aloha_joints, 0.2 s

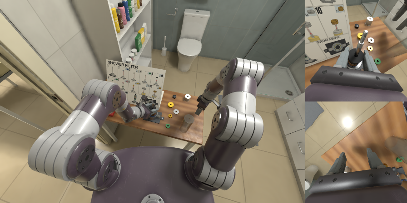R joints 19 32 32 90 0 26 -69, 432 -320 91, 0 0 -100, -77 64 0, 64. L joints -14 4 78 89 143 44 7, 427 -3 119, 54 -58 -61, -73 -68 0, 43. Torso joints 727. Base. Head 0 56. Camera 13 -1 811, 56 0 -83, 0 -100 0
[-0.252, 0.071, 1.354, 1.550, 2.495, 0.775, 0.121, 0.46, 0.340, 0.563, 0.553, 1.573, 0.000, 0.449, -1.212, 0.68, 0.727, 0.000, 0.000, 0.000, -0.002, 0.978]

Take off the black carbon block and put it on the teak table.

[-0.252, 0.066, 1.349, 1.554, 2.490, 0.771, 0.126, 0.35, 0.340, 0.563, 0.553, 1.573, 0.001, 0.448, -1.212, 0.68, 0.727, 0.000, 0.000, 0.000, -0.001, 0.976]
